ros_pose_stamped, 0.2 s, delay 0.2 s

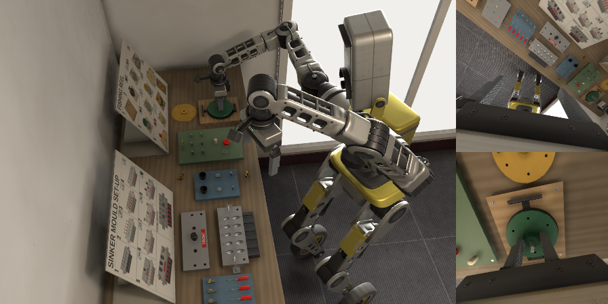R 228 -587 866, 0 0 -100, -37 -93 0, 32. L 447 40 1303, 0 0 -100, 0 -100 0, 110. Base. Camera 861 649 2166, -31 -58 -76, -86 50 -3
right_pose: {position: {x: 0.2280, y: -0.5874, z: 0.8665}, orientation: {x: -0.982, y: 0.191, z: 0.000, w: 0.001}}
right_gripper: {position: 0.0320}
left_pose: {position: {x: 0.4465, y: 0.0403, z: 1.3028}, orientation: {x: 1.000, y: 0.000, z: 0.001, w: 0.001}}
left_gripper: {position: 0.1100}
base: {forward: 0.0000, left: 0.0000, turn_left: 0.000}

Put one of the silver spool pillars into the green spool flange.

right_pose: {position: {x: 0.2421, y: -0.5775, z: 0.9158}, orientation: {x: -0.978, y: 0.208, z: 0.000, w: 0.001}}
left_pose: {position: {x: 0.4464, y: 0.0405, z: 1.3029}, orientation: {x: 1.000, y: 0.000, z: 0.001, w: 0.001}}
